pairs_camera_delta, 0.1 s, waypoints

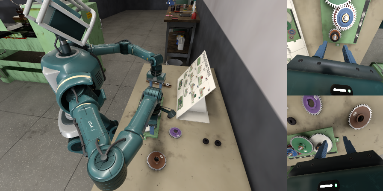R 44 155 695, 3 75 66, -16 66 -74, 50. L 80 -43 936, 3 75 66, -93 -22 29, 50. Base. Camera 687, -3 -75 -66

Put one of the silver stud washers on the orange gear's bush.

R: position x=+0 y=+0 z=+0 | L: position x=+2 y=-24 z=+20 rotation rx=+0.5 ry=+13.5 rz=+11.9 | base forward=+0 left=+0 turn_left=+0.0
